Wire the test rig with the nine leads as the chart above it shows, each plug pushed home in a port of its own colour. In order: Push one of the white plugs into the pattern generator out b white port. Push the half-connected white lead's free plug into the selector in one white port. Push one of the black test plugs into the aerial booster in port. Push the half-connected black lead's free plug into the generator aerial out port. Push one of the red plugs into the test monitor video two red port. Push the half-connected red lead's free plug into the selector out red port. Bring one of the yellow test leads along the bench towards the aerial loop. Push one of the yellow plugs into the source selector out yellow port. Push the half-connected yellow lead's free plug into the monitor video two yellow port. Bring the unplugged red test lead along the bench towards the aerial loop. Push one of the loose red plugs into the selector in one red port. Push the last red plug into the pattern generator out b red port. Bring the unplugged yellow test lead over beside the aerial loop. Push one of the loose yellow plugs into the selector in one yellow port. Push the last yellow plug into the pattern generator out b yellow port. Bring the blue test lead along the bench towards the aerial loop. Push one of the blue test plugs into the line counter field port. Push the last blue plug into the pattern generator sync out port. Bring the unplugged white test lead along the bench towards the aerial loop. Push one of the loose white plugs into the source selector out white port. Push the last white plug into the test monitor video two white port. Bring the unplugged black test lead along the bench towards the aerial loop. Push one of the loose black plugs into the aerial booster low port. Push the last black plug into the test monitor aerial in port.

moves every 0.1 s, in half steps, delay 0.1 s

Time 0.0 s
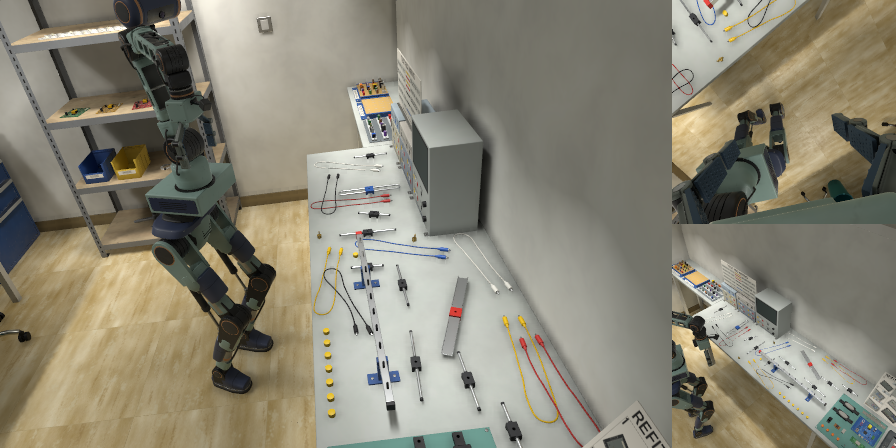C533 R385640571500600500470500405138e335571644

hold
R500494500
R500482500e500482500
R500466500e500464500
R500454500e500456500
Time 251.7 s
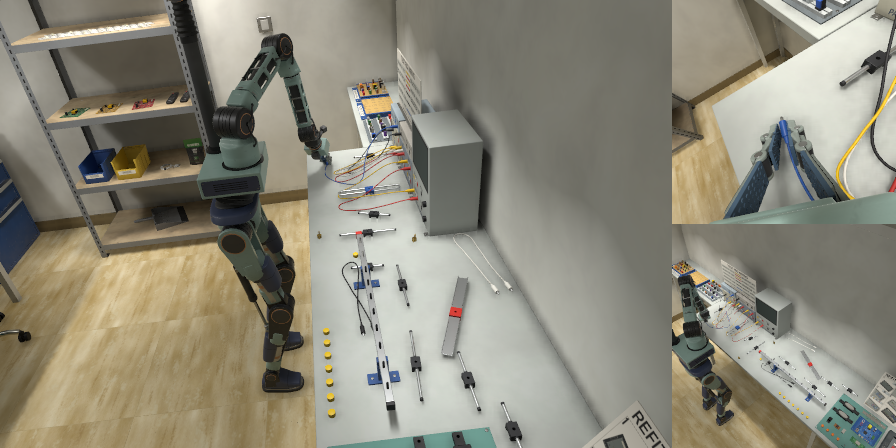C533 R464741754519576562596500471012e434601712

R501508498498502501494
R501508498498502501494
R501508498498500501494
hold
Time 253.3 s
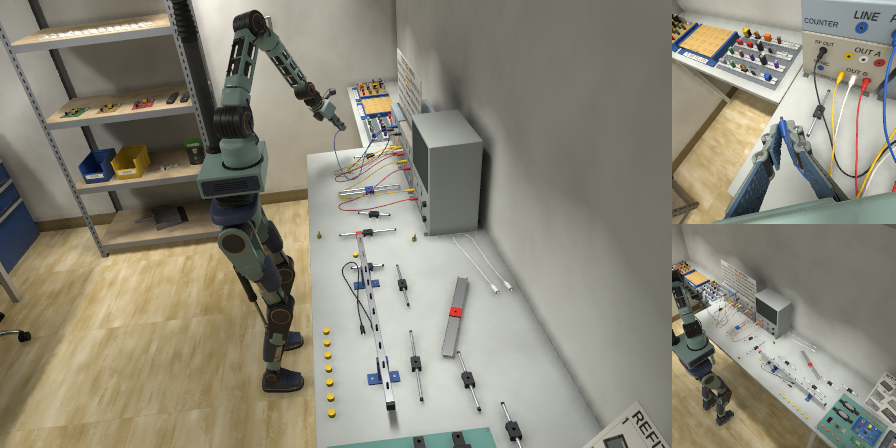C533 R487703767548577542566500425011e415578702

R585498567501556498500
R590530568501554496500
R589556564501552496500e500672587
R576568553501544496500
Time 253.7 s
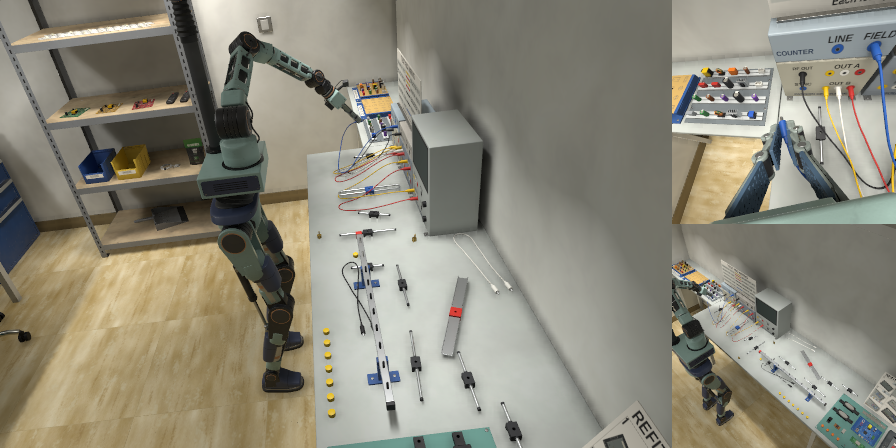C533 R505705781560577519530499405011e402600721

R566570541501536496500
R556570516501526498500
R550574470
R547564440502502499500
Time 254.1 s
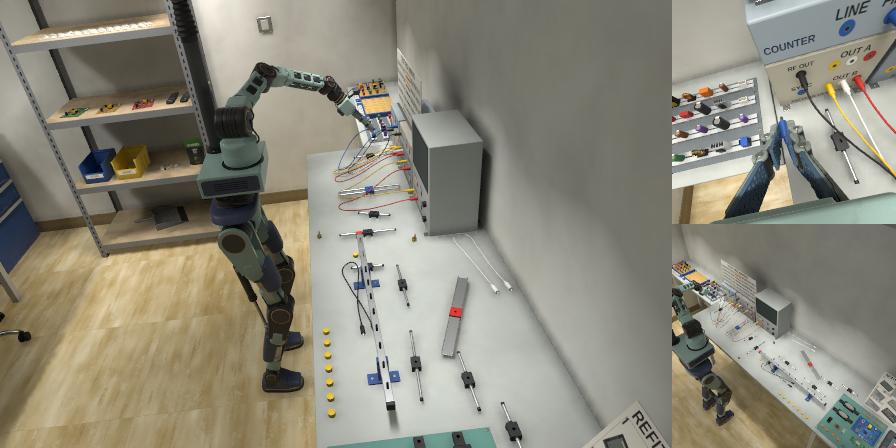C533 R518719788564577503506499400011e412632730

R549548434
R550534452
R542528477
R529522492
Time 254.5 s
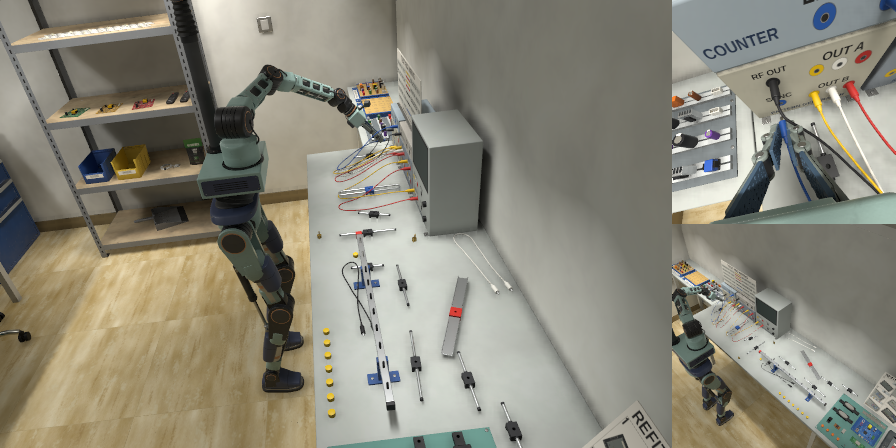C533 R529729776564576504506500400011e418635729

hold
R504502499
hold
hold
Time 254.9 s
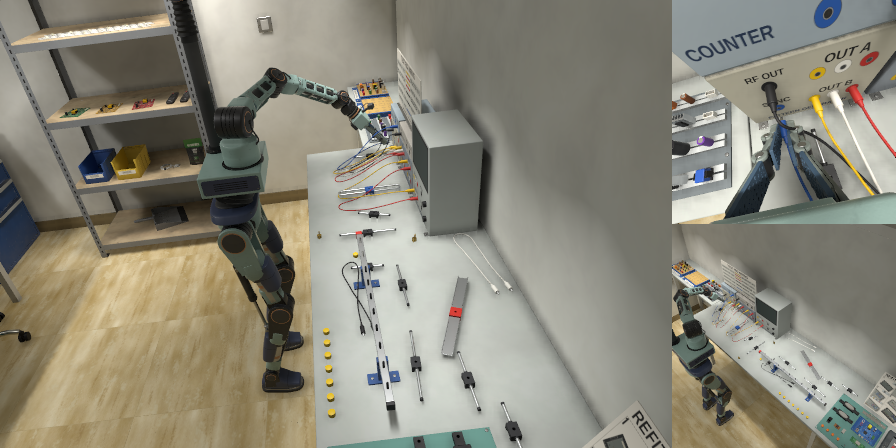C533 R531731776564576504506500400011e422638728

R511500501499500498500
R521498503
R523500502501500498500
R517498504
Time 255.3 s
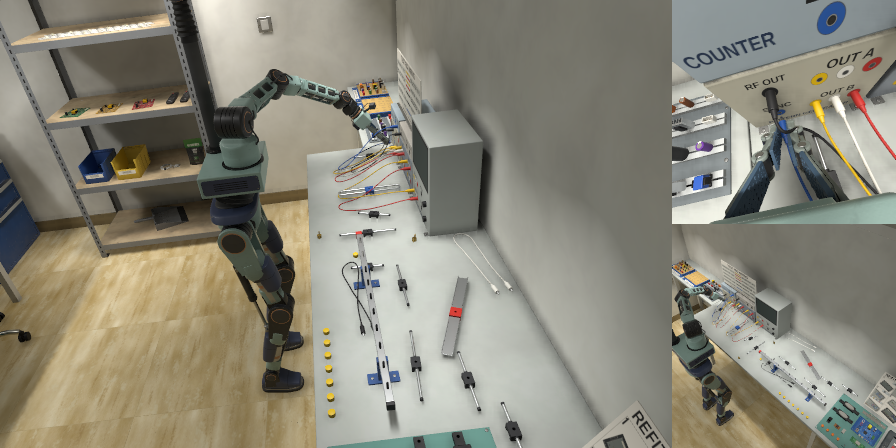C533 R534731776565576503505500400011e424639727

R513498503
R517498502
R521498503499500498500
R525496502499500496500
